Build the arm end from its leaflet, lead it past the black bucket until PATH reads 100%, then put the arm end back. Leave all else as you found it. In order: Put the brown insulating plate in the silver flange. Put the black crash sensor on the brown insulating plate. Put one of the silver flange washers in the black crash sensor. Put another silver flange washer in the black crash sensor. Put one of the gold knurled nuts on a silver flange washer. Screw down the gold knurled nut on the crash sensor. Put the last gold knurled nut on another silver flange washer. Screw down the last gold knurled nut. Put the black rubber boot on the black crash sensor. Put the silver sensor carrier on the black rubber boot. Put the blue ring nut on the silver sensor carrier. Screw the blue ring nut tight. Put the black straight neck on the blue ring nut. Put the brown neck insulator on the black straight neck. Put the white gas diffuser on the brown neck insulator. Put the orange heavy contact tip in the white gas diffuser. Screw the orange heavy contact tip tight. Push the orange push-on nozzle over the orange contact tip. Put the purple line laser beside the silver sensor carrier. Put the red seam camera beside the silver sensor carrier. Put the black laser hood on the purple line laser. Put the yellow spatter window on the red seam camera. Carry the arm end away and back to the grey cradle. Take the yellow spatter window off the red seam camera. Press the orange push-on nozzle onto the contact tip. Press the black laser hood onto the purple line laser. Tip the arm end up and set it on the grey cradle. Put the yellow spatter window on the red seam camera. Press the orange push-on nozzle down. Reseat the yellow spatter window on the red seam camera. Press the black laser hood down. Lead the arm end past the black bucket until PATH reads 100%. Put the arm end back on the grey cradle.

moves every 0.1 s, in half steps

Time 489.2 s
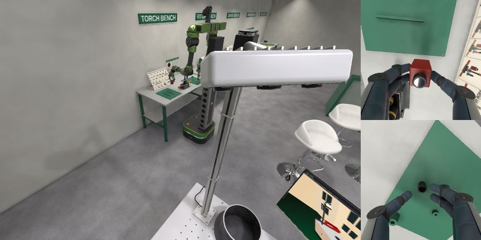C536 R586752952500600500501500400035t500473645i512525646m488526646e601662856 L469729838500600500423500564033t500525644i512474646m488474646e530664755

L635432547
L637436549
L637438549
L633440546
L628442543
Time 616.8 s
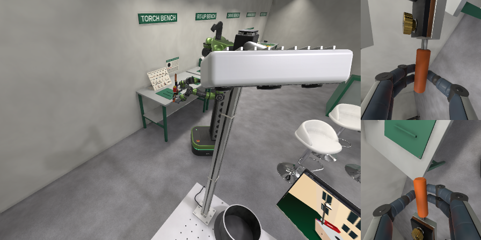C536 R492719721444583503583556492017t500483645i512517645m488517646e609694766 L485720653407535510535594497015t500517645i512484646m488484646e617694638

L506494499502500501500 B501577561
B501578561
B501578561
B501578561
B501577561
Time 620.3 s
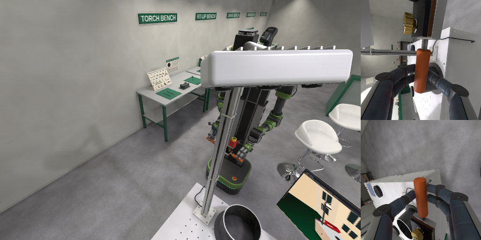C536 R569722490460583461561556556017t500483645i512517645m488517646e614693608 L615722439430534438525594524015t500517645i512484646m488484646e714694527

R515598520 L515598520
R517608521 L518608523
R518614523 L518614523
R520614521 L521616522
R521614522 L520616521
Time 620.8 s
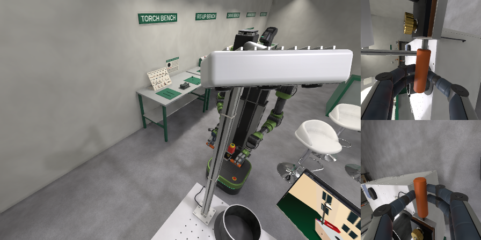C536 R572743494460583461561556556017t500483645i512517645m488517646e613693610 L617743443430534438525594523015t500517645i512485646m488484646e717693529

R520614521504500498500 L520616521505500496500
R518612523507500493500 L518616523509500494500
R518612523512500489500 L518616523512500489500
R518610523516500487500 L520618524516500487500
R518610520517500485500 L518616523517500485500
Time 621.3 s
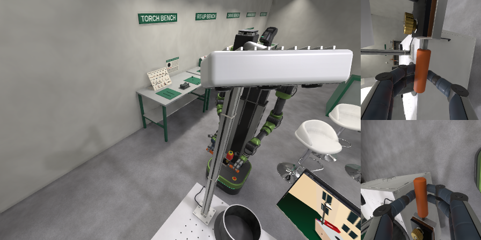C536 R575765497464586465563551558017t500483645i512517645m488517646e612694607 L620766446431540439529592528015t500517645i512485646m488484646e714694526

R518608520517500485500 L520616521520500485500
R518608520519500484500 L520616521520500485500
R518608520519500484500 L520616521520500485500
R518608520519500484500 L520616524519500484500
R516608519517500485500 L520616524519500484500
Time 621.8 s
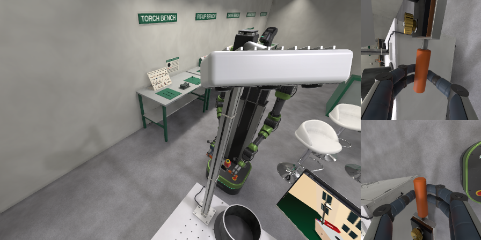C536 R578787501473593476568536564017t500483645i512517645m488517646e612696598 L624790450436554445538584539015t500517645i512485646m488484646e707696520

R516608519517500485500 L520616524519500484500
R516608519517500485500 L518616523519500486500
R515604517517500485500 L518614523519500486500
R515600517516500487500 L517608521517500485500
R514590519515502489500t500515492i500489496m500488496 L518600520515502486500t500485491i500512495m500512495
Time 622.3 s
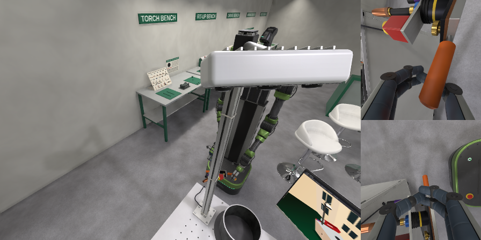C536 R581808504482598487571522567000t500500637i512504640m488503640e610697584 L627812454441565452545575548000t500500637i512497641m488497641e694697509

R510574514511500491500 L513580514512502489500t500485492
R506546509509500494500t500490508i500507506m500507506 L509552508
R504524505505500496500t500491507i500506505m500505505 L505526506506500495500t500509507i500495505m500495505
R502508504t500494506i500504504m500503504 Lt500509507i500496505
Rt500499503i500499502m500499502 Lt500506506m500497504
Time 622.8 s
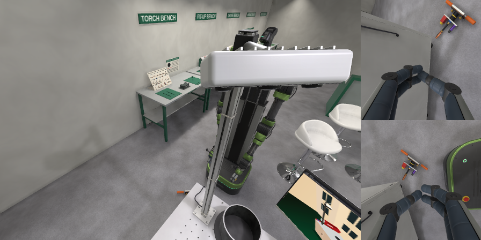C536 R582818505487599492572515568000t500493645i512510646m488508646e609697574 L628823455445571456549570552000t500504643i512494645m488494645e682696499

Rt500502501i500497501m500496501 Lt500501503i500502502m500501502
Ri500496500 Lt500497499i500503499m500503499
Rt500504498i500497499m500497499 Lt500484491i500514494m500513494
Rt500516492i500488495m500488494 Lt500473482i500522487m500522488
Rt500524485i500482490m500481489 Lt500472481i500524486m500523487
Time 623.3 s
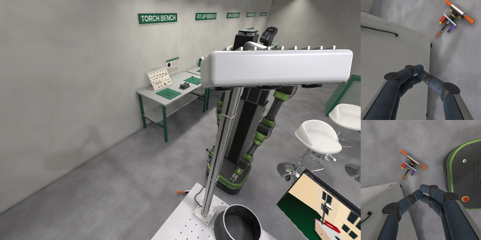C536 R582818506487599493572515568000t500497645i512505646m488504646e609697574 L628823455445571457549570552000t500501643i512497645m488497645e682696498

Rt500529479i500477486m500476485 Lt500475483i500522487
Rt500523483i500481489m500479488 Lt500479485
R497496501500502500500t500521484i500481489m500480488 L498496499500496500500t500481487i500518490m500517490
R484486491501506503500t500507494i500494496m500493495 L489488488503486502500t500496496i500503497m500503497
R465470480503514507500t500483503i500514502m500514502 L475478473509470504500t500524504i500476503m500477503
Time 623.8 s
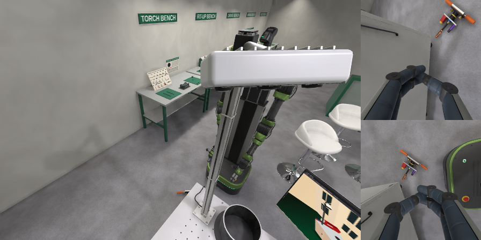C536 R582818506487599493572515567000t500503641i512501644m488500644e609697574 L628823455446571456548570553000t500498641i512500644m488500644e682696499

R440444468506526512500t500470505i500521503m500526503 L454460454517448507500t500538505i500460503m500461503
R421420462514536512500t500473505i500522503 L438446442523430509500
R415398465523544506500t500477503i500519502m500520502 L429432441529418511500t500528502i500475501m500475501
R423382474531546494500m500510500 L425424450535414510500
R448368481537540475500t500495500 L424416466540414509500
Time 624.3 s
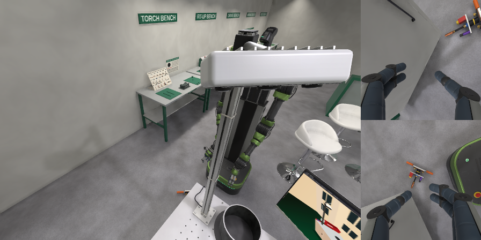C536 R568803499481598505585514551038t500472645i512526647m488527647e608697571 L618814445463576447516561577061t500539646i512461647m488461647e680695497

R477360484540528457500 L420410481545416509500
R505354482537510443500 L421400499549418507500
R524352480530492436500 L419392515553422505500t500501500
R534352480521476432500 L422382531556428500500
R535356478511466435500 L425376545557434498500
